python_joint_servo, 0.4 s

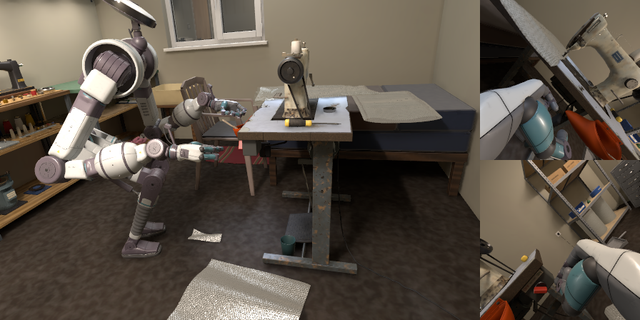R joints -2 14 20 140 -9 -23 114, 521 -389 685, 90 39 -20, 40 -92 3, 0, tips 29 55 100, 26 59 153, 8 54 93. L joints 33 24 -10 134 45 -50 72, 614 39 715, 15 -96 -25, -96 -20 19, 30, tips 24 -24 136, 24 -93 137, 9 -54 93. Torso joints 216. Base. Camera 547 -1586 1132, 4 92 -39, 99 -8 -8
right.servo_j([-0.041, 0.248, 0.356, 2.435, -0.151, -0.397, 1.994])
right.gripper.move(0.000)
right.move_thumb(0.029, 0.055, 0.100)
right.move_index(0.026, 0.059, 0.153)
right.move_middle(0.008, 0.054, 0.093)
left.servo_j([0.579, 0.414, -0.173, 2.331, 0.785, -0.880, 1.261])
left.gripper.move(0.030)
left.move_thumb(0.024, -0.024, 0.136)
left.move_index(0.024, -0.093, 0.137)
left.move_middle(0.009, -0.054, 0.093)
torso.move(0.216)
base.move(0.000, 0.000, 0.000)

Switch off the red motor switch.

right.servo_j([-0.053, 0.245, 0.365, 2.433, -0.149, -0.382, 1.998])
right.move_thumb(0.030, 0.055, 0.100)
right.move_middle(0.008, 0.055, 0.093)
left.servo_j([0.580, 0.410, -0.177, 2.334, 0.776, -0.888, 1.266])
left.gripper.move(0.031)
left.move_thumb(0.024, -0.023, 0.135)
left.move_middle(0.009, -0.055, 0.092)
base.move(0.000, 0.000, 0.001)
